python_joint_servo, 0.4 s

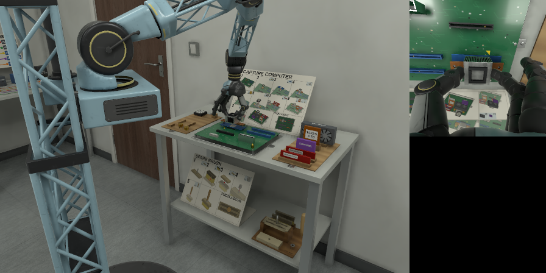R joints 0 67 46 92 -60 48 -45, 673 375 85, -1 2 -100, -45 89 3, 50, tips 0 -38 176, 30 95 176, 0 35 178, -30 102 174. Torso joints 646. Base. Camera -48 -911 570, 37 85 -38, 91 -41 -2
arm.servo_j([-0.006, 1.171, 0.806, 1.611, -1.044, 0.841, -0.792])
arm.gripper.move(0.050)
arm.move_thumb(0.000, -0.038, 0.176)
arm.move_index(0.030, 0.095, 0.176)
arm.move_middle(0.000, 0.035, 0.178)
arm.move_ring(-0.030, 0.102, 0.174)
torso.move(0.646)
base.move(0.000, 0.000, 0.000)

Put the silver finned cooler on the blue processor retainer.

arm.servo_j([-0.006, 1.173, 0.803, 1.611, -1.046, 0.837, -0.792])
arm.gripper.move(0.035)
arm.move_thumb(0.000, -0.019, 0.171)
arm.move_index(0.030, 0.094, 0.176)
arm.move_middle(0.000, 0.007, 0.169)
arm.move_ring(-0.030, 0.107, 0.170)
